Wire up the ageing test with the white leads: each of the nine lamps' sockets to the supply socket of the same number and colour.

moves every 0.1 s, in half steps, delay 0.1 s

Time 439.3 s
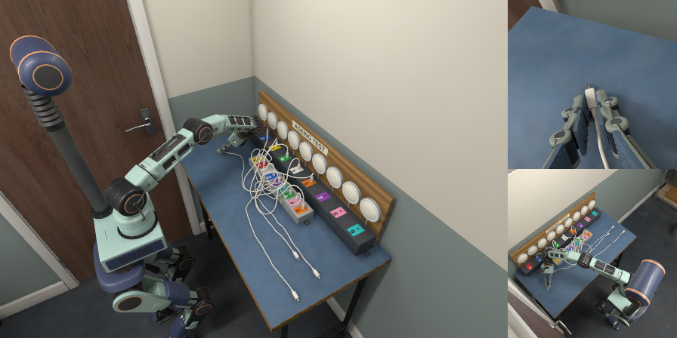C541 R451752573436573526538500592011e440668496

hold
hold
hold
R497488501502498490500
R497464503505494478500
R500432504506492470500
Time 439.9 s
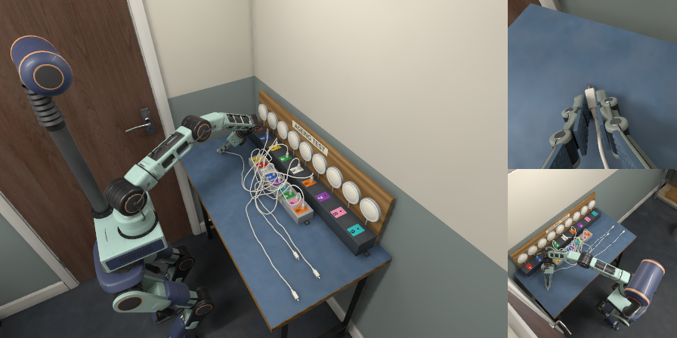C541 R451750573440575527538497593011e439664496

R507418505506492466500
R510412507507492464500
R512414507507492464500
R514416508505494463500
R515418511504494465500
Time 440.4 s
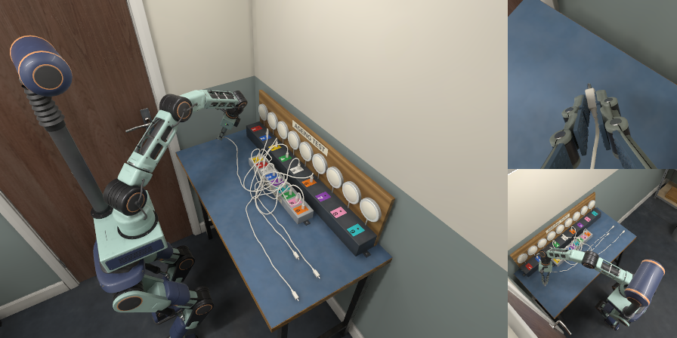C541 R453730575462588529528482594011e426639492

R519420512504494465500
R523424512502496466500
R524424515502496466500
R530430517502496466500
R536434518499496467500
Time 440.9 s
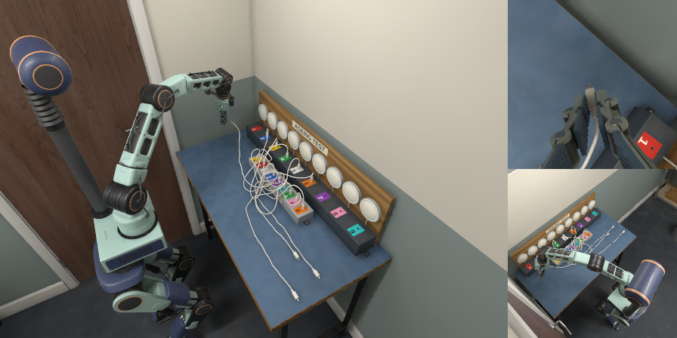C541 R459706578494595530514471595011e412626488

R543442523498496469500
R550454526498496469500
R555466528498496469500
R559482530498496469500
R563496531496496468500
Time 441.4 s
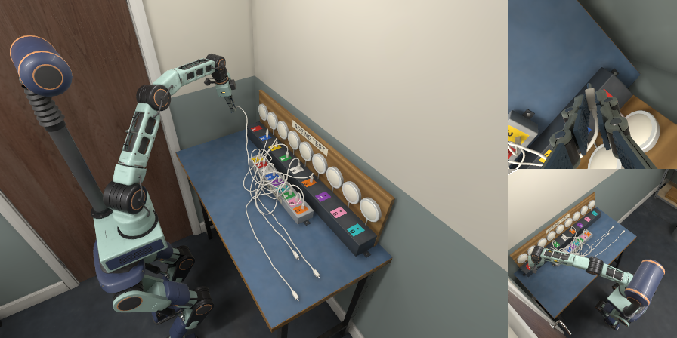C541 R472692585521594528502471596011e408628492

R563510531494496469500
R560520532496496470500
R558534532493494471500
R554542532493494471500
R548552529492494473500
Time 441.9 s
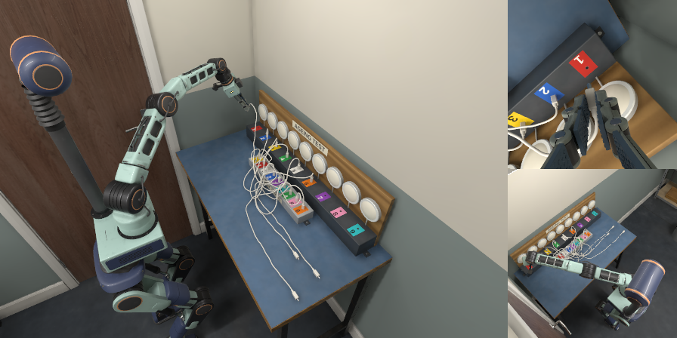C541 R487696592542587524492477597011e410641501

R541556526492494473500
R534564521490494472500
R524570519490494474500
R513568514489492476500
R505562509488492477500
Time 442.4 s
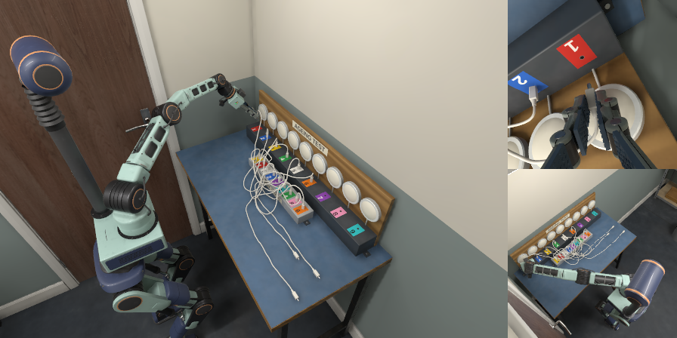C541 R497714599563575519481491598011e409657510

R499546506490494483500
R498530504493496491500
R500514500
R501504498
R498500499
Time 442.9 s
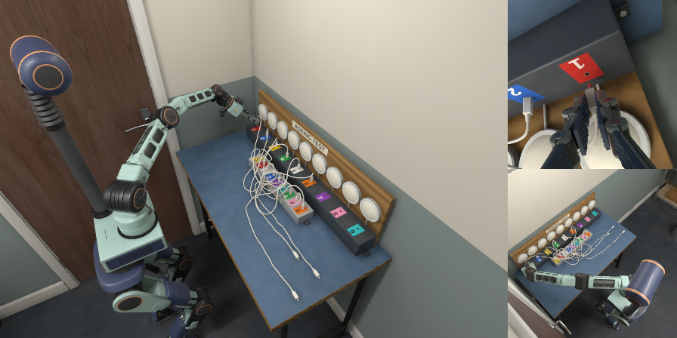C541 R498723600570569517476500597011e405664513

hold
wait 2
R500502500
R500508500
R500512500
R500512500
